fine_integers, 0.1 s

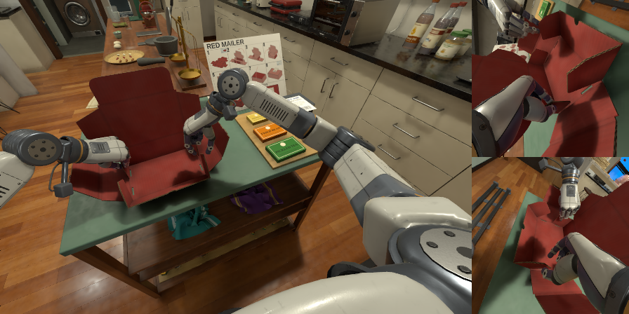R 546 -104 880, -8 3 -100, 31 95 1, 14, tips 15 27 124, 15 67 125, 7 43 74, -9 40 66, -21 39 60. L 626 130 838, 41 3 -91, -10 100 -1, 0, tips 15 -41 124, 17 -52 126, 6 -45 63, -10 -43 56, -22 -42 51. Base. Camera 121 -33 1287, 63 -28 -72, -40 -91 0
54613,-10376,87992,-4782,-30221,-290,1352,1503,2666,12427,1507,6698,12538,658,4339,7405,-946,4014,6564,-2129,3895,5959,62591,12996,83823,-1356,27098,148,0,1482,-4057,12355,1656,-5151,12562,618,-4466,6284,-1043,-4259,5554,-2222,-4211,5069,0,0,0

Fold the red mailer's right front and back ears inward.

54700,-10421,85593,-4742,-30204,-243,1347,1491,2615,12421,1501,6654,12531,645,4344,7375,-947,4014,6568,-2106,3914,5947,62789,13116,83035,-1343,27219,231,0,2340,-7726,10258,2566,-1400,10242,620,-4471,6279,-1062,-4277,5520,-2153,-4130,5057,-1,11,-1
